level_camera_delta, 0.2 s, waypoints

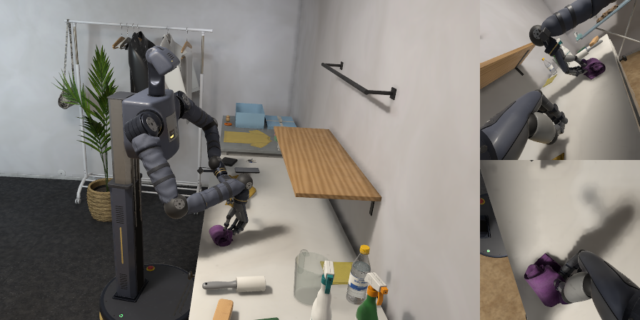R -6 889 1522, -58 67 -46, 53 74 42, 0, tips 17 46 121, 16 62 125, 4 60 125, -13 56 122, -28 57 109. L 1 884 1781, 21 92 -33, -50 39 77, 0, tips 11 -42 122, 21 -48 125, 3 -51 126, -13 -51 122, -27 -53 109. Base. Camera 1042, 2 35 94, 100 -6 0

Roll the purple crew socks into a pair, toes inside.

R503508502498499503499t504528483i504476490m500492496r500500500l500500500 L500500500t500499500i500501500m500502499r500500500 B500500500
